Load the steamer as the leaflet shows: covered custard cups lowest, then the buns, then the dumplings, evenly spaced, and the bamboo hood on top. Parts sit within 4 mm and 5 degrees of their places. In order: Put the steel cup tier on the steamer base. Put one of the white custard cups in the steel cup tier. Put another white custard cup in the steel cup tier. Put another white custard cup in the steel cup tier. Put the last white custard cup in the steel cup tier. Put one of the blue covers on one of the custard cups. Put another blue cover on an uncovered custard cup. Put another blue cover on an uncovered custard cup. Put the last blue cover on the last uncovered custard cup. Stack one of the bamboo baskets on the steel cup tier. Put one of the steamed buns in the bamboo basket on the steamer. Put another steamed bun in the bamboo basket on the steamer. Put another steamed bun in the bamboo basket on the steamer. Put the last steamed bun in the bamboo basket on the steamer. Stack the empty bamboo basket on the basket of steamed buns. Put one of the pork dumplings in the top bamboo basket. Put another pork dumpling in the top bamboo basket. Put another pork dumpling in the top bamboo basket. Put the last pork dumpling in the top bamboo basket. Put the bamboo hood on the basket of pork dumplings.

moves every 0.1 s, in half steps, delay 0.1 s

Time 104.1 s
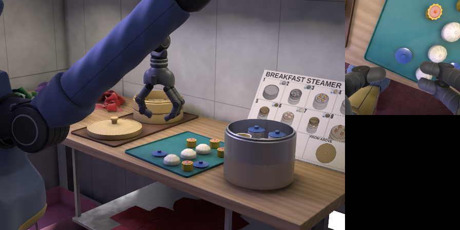C516 R487619664500600500592500462053t500462663i515537664m485537664e509505559

R501576487502490501500
R507560481503494499500
R505540484503496499500
R503524488
R500510493
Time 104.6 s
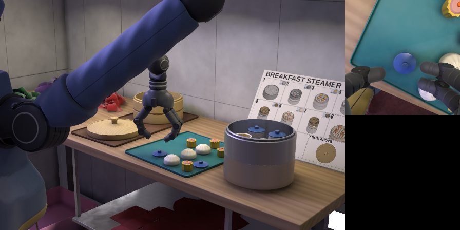C516 R488637662500600500595500469054t500461663i515537664m485537664e516512563

hold
hold
R498504499
R501512498
R501524498
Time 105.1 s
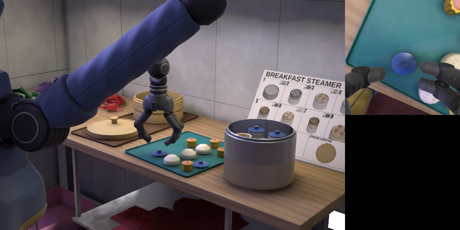C516 R488640661500600500595500469054t500461663i515537664m485537664e517513563

R498534499
R497538498
R497534498
R497524498
R497516498
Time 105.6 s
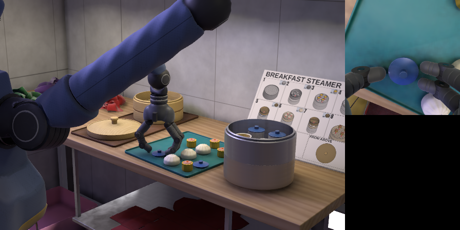C516 R488650661500600500595500469054t500461663i515537664m485537664e520517567

Re512516500
hold
hold
hold
R498498499t500506496i500495496m500495496
R498496499
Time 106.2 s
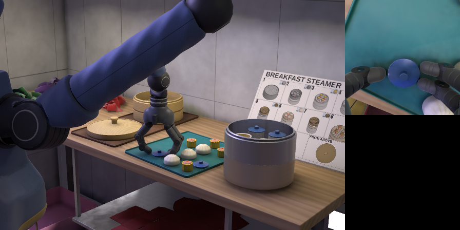C516 R488651661500600500595500469053t500461662i515537664m485537664e521518567

hold
Rt500501499i500497499m500497499
Ri500496500m500496500
hold
Rt500497501
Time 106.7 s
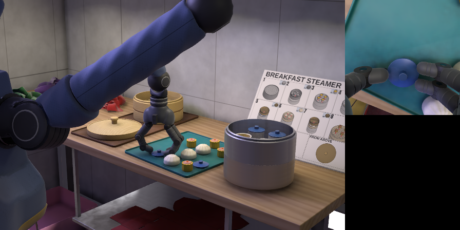C516 R488651661500600500595500469043t500466659i515531660m485531660e521518567

R497496501t500501500i500499499m500499499
R497494501m500499499
R498492499t500503498i500498499m500498499
R497488498
R497482498
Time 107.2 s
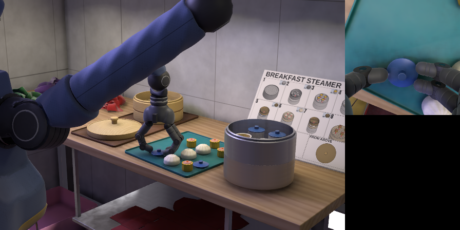C516 R488650661500600500595500469042t500466659i515530660m485530660e521518567

R501466498t500503499i500496499m500496499
R506452494500504500500
R519436483498512499500
R534426474498518499500
R548422466500526500500
